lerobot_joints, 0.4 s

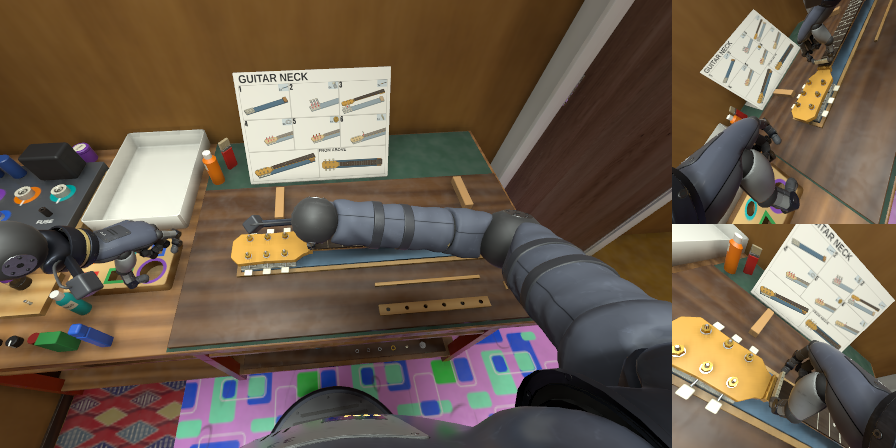R joints 53 21 -78 108 20 -93 82, 495 -12 943, 0 1 -100, 100 -7 0, 24, tips 15 20 124, 15 73 125, 6 45 63, -10 43 56, -22 42 51. L joints 70 82 -89 123 74 -39 6, 436 281 994, 0 0 -100, -77 63 0, 37, tips 15 -11 112, 15 -82 113, 6 -43 74, -10 -41 66, -21 -39 60. Torso joints 790. Base. Head -9 54. Camera 122 -11 1493, 58 -9 -81, -16 -99 0
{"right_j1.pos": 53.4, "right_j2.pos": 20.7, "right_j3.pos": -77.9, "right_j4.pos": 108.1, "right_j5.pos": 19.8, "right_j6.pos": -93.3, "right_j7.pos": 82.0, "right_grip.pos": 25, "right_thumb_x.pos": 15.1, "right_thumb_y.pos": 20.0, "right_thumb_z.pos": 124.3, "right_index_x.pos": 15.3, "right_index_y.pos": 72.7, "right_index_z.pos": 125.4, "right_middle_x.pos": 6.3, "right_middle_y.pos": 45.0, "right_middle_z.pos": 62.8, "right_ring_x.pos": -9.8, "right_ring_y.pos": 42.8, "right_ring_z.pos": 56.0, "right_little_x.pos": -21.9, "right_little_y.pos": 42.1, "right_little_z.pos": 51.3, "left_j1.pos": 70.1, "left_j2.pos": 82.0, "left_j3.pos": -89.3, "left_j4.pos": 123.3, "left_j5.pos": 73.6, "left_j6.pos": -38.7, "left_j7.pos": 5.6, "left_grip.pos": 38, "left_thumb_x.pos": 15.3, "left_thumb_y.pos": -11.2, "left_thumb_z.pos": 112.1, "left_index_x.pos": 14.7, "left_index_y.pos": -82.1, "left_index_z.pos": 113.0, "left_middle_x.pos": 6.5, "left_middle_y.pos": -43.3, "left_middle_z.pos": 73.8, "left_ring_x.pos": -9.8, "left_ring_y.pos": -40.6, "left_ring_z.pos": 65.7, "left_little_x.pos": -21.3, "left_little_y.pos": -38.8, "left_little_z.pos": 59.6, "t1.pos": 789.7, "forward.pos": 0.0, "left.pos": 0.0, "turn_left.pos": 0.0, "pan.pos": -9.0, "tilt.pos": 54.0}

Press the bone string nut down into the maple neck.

{"right_j1.pos": 52.5, "right_j2.pos": 20.3, "right_j3.pos": -78.4, "right_j4.pos": 106.9, "right_j5.pos": 18.7, "right_j6.pos": -92.5, "right_j7.pos": 82.5, "right_grip.pos": 9, "right_thumb_x.pos": 16.0, "right_thumb_y.pos": 39.5, "right_thumb_z.pos": 120.3, "right_index_x.pos": 17.3, "right_index_y.pos": 53.2, "right_index_z.pos": 120.4, "right_middle_x.pos": 6.3, "right_middle_y.pos": 45.0, "right_middle_z.pos": 62.7, "right_ring_x.pos": -9.8, "right_ring_y.pos": 42.6, "right_ring_z.pos": 56.1, "right_little_x.pos": -21.6, "right_little_y.pos": 42.1, "right_little_z.pos": 51.3, "left_j1.pos": 70.1, "left_j2.pos": 82.0, "left_j3.pos": -89.3, "left_j4.pos": 123.3, "left_j5.pos": 73.6, "left_j6.pos": -38.7, "left_j7.pos": 5.6, "left_grip.pos": 38, "left_thumb_x.pos": 15.3, "left_thumb_y.pos": -11.1, "left_thumb_z.pos": 112.1, "left_index_x.pos": 14.5, "left_index_y.pos": -81.7, "left_index_z.pos": 113.1, "left_middle_x.pos": 5.8, "left_middle_y.pos": -43.4, "left_middle_z.pos": 73.2, "left_ring_x.pos": -9.8, "left_ring_y.pos": -40.6, "left_ring_z.pos": 65.2, "left_little_x.pos": -20.7, "left_little_y.pos": -38.8, "left_little_z.pos": 59.5, "t1.pos": 789.7, "forward.pos": 0.0, "left.pos": 0.0, "turn_left.pos": 0.0, "pan.pos": -9.0, "tilt.pos": 54.0}
